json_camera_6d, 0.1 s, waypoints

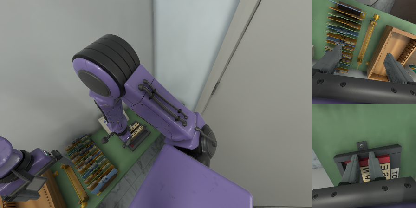R -181 226 633, 0 69 72, -77 -46 44, 23. L -344 245 348, 0 69 72, -53 61 -59, 94. Base. Head -58 46. Camera 633, 0 -70 -72
{"right": {"position": [-0.181, 0.226, 0.633], "rotation": [-0.638, 0.558, -0.531, -0.770, -0.459, 0.444], "gripper": 0.023}, "left": {"position": [-0.344, 0.245, 0.348], "rotation": [0.847, 0.383, -0.369, -0.532, 0.609, -0.589], "gripper": 0.094}, "base": [0.000, 0.000, 0.000], "head": [-1.010, 0.802]}

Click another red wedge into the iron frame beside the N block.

{"right": {"position": [-0.182, 0.235, 0.641], "rotation": [-0.628, 0.558, -0.543, -0.778, -0.450, 0.437], "gripper": 0.013}, "left": {"position": [-0.345, 0.245, 0.349], "rotation": [0.847, 0.382, -0.370, -0.532, 0.609, -0.589], "gripper": 0.094}, "base": [0.000, 0.000, 0.001], "head": [-1.005, 0.802]}
